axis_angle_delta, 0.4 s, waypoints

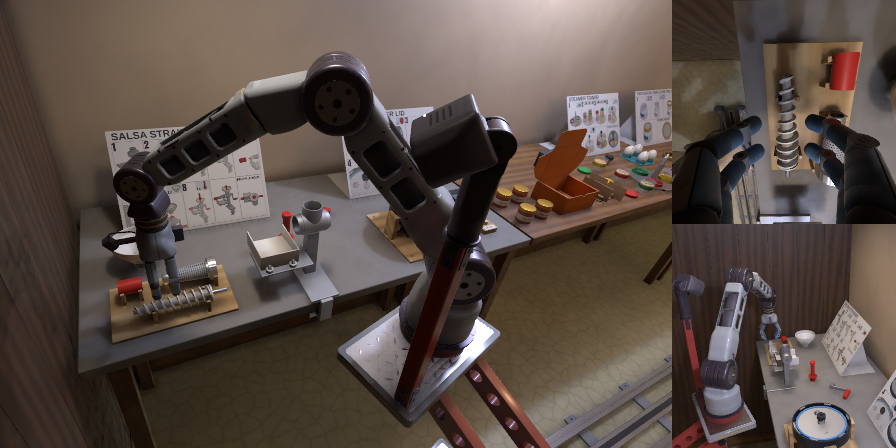R 685 449 114, 0 0 -100, 97 -26 0, 48, tips 18 -32 146, 18 32 147, -18 32 147, -18 -32 147. Base. Camera 13 639 734, 57 -59 -57, -67 -74 10

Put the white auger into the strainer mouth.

position: 0.6 0.1 -6.6; rotation: 0.84 -0.54 -0.06 0.2; gripper: 4.7; thumb: 0.0 0.0 0.0; index: 0.0 0.0 0.0; middle: 0.0 0.0 0.0; ring: 0.0 0.0 0.0
base: 0.0 0.0 0.0
